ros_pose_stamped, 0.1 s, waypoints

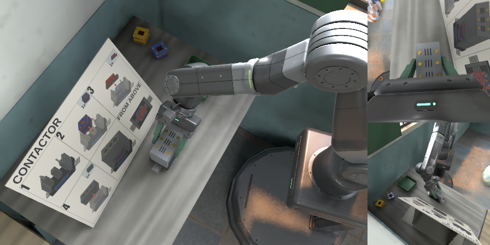R 571 85 70, 16 61 -77, 97 -25 0, 65. Camera 480 356 982, 7 -36 -93, -96 -27 4
pose: {position: {x: 0.5708, y: 0.0854, z: 0.0695}, orientation: {x: -0.744, y: -0.576, z: -0.267, w: 0.206}}
gripper: {position: 0.0650}

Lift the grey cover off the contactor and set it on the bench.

pose: {position: {x: 0.5709, y: 0.0850, z: 0.0700}, orientation: {x: -0.745, y: -0.576, z: -0.266, w: 0.205}}
gripper: {position: 0.0440}
